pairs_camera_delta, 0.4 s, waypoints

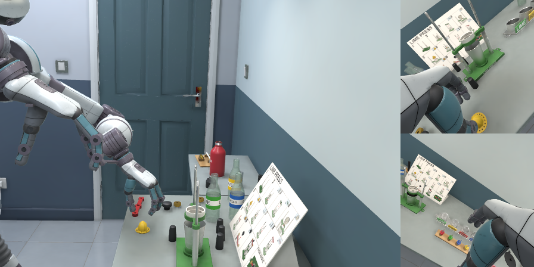R -281 49 799, -4 97 25, 100 3 7, 119, tips 21 -14 152, 30 130 154, 6 130 155. L -203 262 1409, -4 97 25, -98 -9 18, 49, tips 22 -24 153, 30 -93 154, 6 -94 154. Base. Camera 702, 4 -97 -25

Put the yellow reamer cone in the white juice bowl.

R: position x=+0 y=+0 z=+0 rotation rx=-0.1 ry=+0.0 rz=+0.0 | L: position x=-1 y=+21 z=+12 rotation rx=+0.0 ry=+0.0 rz=-0.1 grip=-12 thumb thumb_x=+0 thumb_y=-1 thumb_z=+0 index index_x=+0 index_y=+3 index_z=+0 middle middle_x=+0 middle_y=+3 middle_z=+0 | base forward=+0 left=+0 turn_left=+0.0
